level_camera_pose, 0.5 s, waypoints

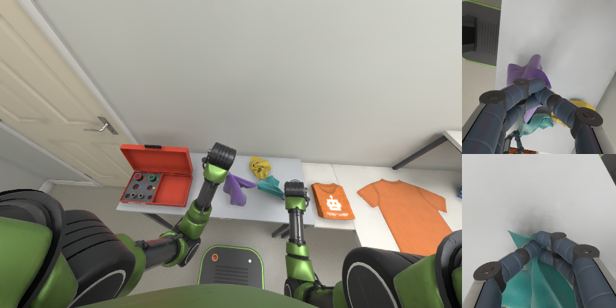R 309 833 311, -1 100 0, -64 0 -77, 0, tips 0 -6 146, 12 5 147, -12 5 146. L -31 627 355, 1 100 -1, -7 1 100, 0, tips 0 4 145, 12 -2 146, -12 -4 147. Base. Camera 881, 0 81 59, 100 0 0
R577708328499600500436500423000t500500500i500500500m500500500 L492657339501600499493501600000t500500500i500500500m500500500 B500500500

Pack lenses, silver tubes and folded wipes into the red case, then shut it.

R589708324500600500433500426000t500522487i500481491m500484493 L486657339500600500490500600000t500475484i500518490m500522488
